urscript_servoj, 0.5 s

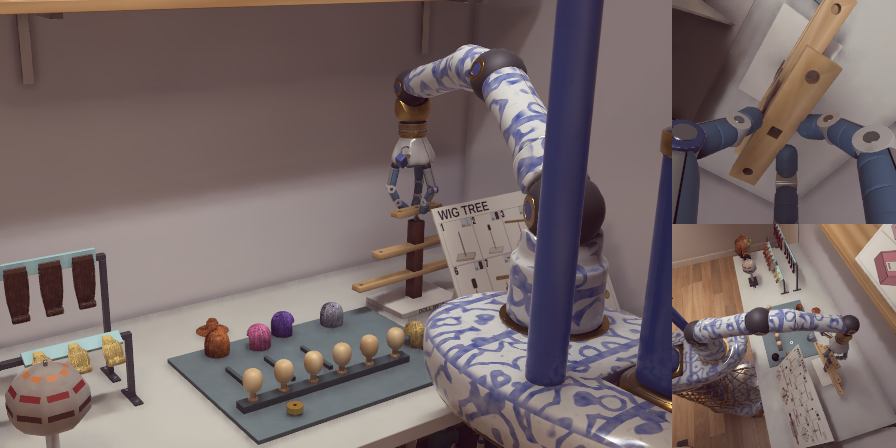R joints 28 59 21 51 -21 75 -15, 633 -210 221, -5 -3 -100, 99 8 -6, 27, tips 0 -26 147, 15 12 145, -15 11 145. Torso joints 589. Base. Camera -736 963 747, 78 -55 -30, -58 -82 1
servoj([0.4900, 1.0241, 0.3698, 0.8964, -0.3658, 1.3176, -0.2641])
rq_move(207)
set_thumb([0.000, -0.026, 0.147])
set_index([0.015, 0.012, 0.145])
set_middle([-0.015, 0.011, 0.145])
set_torso([0.589])
set_base([0.000, 0.000, 0.0000])

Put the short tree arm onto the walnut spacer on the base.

servoj([0.4905, 1.0404, 0.3640, 0.9158, -0.3679, 1.2826, -0.2595])
rq_move(233)
set_thumb([0.000, -0.019, 0.144])
set_index([0.012, 0.007, 0.144])
set_middle([-0.013, 0.007, 0.144])
set_base([0.000, 0.000, -0.0003])
